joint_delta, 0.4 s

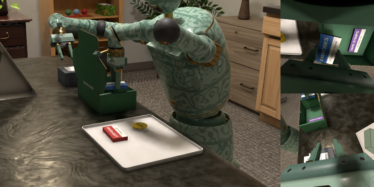R joints 106 70 -67 91 -85 104 -100, 586 -314 823, 0 70 -71, 100 0 0, 40. L joints 143 25 -106 114 138 -93 101, 512 74 787, 0 1 -100, -17 -98 -1, 57. Torso joints 52. Base. Camera 1227 1575 1294, -46 -83 -31, -88 48 3

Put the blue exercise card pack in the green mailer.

R500500500500501500500500 L446381465435419587611494 B500500500
